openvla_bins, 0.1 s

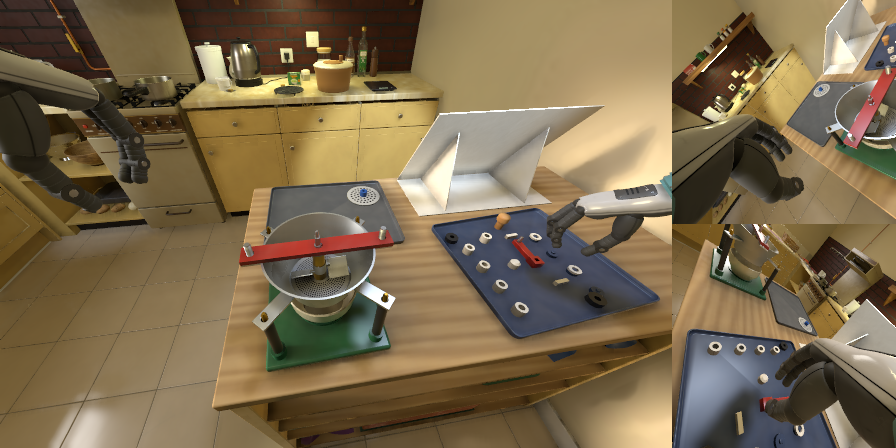R 451 39 453, 0 74 67, -82 -38 43, 30, tips 15 24 124, 23 69 125, 6 69 125. L -235 -41 248, 1 74 68, -17 67 -73, 35, tips 15 -22 124, 24 -72 125, 6 -72 125. Base. Camera 1300, 0 -74 -67

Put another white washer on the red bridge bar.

144 133 136 129 125 125 81 128 128 128 128 128 128 128 128 128 128 128 128 128 128 128 94 128 128 128 128 128 128 128 128 128 128 128 128
